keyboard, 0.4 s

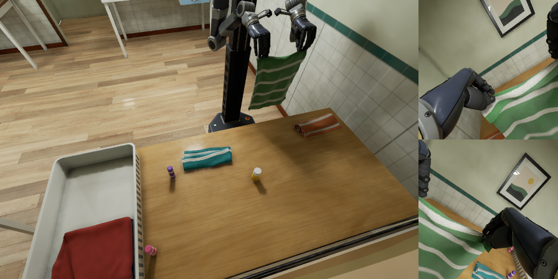R 254 464 833, 21 85 -47, 23 -51 -83, 0, tips 15 39 125, 21 53 126, 3 52 127, -13 47 122, -28 49 110. L 433 462 880, 5 85 -52, -22 52 83, 0, tips 17 -36 125, 22 -52 126, 4 -50 126, -12 -47 122, -28 -49 109. Base. Camera 1733, -1 80 59, 100 1 0

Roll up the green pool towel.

R> a4 f28 w21 L> a5 f28 w21
